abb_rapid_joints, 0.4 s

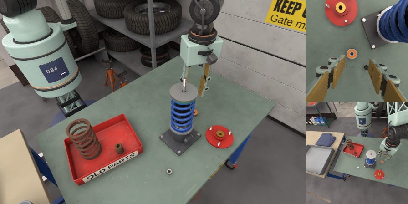R joints -25 52 90 0 39 -125, 807 365 145, -1 -1 -100, -49 -87 2, 59. Torso joints 151. Camera 1141 -109 665, -56 43 -71, 66 75 -6
MoveAbsJ [-25.3,51.8,90.0,-0.4,39.2,-125.3], vmax, fine, tool0;
g_MoveTo 58.5;
Set_torso [150.6];

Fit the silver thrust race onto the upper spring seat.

MoveAbsJ [-25.9,56.9,89.0,-0.2,34.1,-123.7], vmax, fine, tool0;
